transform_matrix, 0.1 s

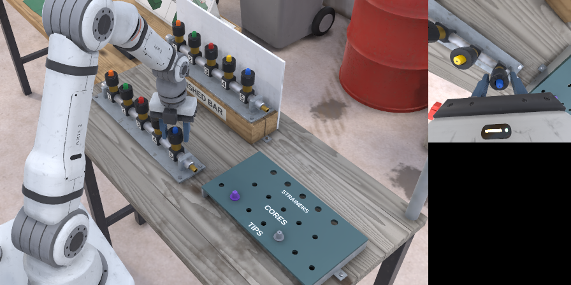R 461 210 101, 0 0 -100, 69 -72 0, 47. Base. Camera -29 -668 1048, 41 59 -70, 82 -58 -1
matrix: 0.722 0.692 -0.001 0.461 0.692 -0.722 0.001 0.210 0.000 -0.001 -1.000 0.101; gripper: 0.047
base: 0.000 0.000 0.000

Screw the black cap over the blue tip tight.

matrix: 0.354 0.935 -0.001 0.461 0.935 -0.354 0.000 0.210 0.000 -0.001 -1.000 0.100
